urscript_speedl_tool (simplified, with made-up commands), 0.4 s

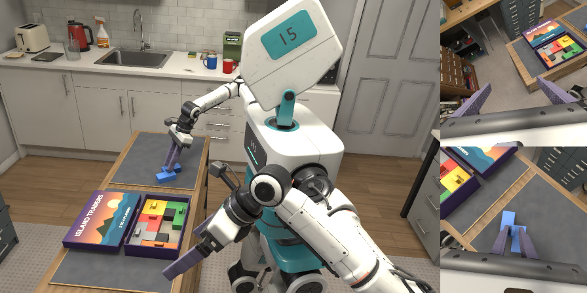R -177 793 1149, -34 92 -19, -49 0 87, 28. L -44 553 484, -58 81 12, 37 13 92, 128. Base. Camera 854, 3 51 86, 100 -5 0

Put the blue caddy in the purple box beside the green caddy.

right: speedl(in_tool([-0.008, 0.001, 0.020, 0.00, 0.00, 0.00]), a=5)
right: rq_move(199)
left: speedl(in_tool([0.000, 0.000, 0.000, 0.00, 0.00, 0.00]), a=5)
left: rq_move(0)
set_base([0.000, 0.000, 0.000])
